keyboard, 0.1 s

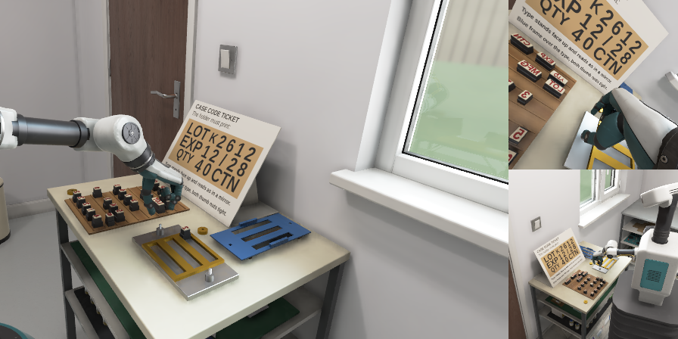R -184 387 767, 1 100 0, 75 0 66, 21, tips 15 22 124, 15 72 126, 6 43 72, -10 40 64, -22 39 57. Base. Camera 458, 4 33 94, 99 -11 0

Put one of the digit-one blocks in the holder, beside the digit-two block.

> a21 f1 w11 little -1 0 1
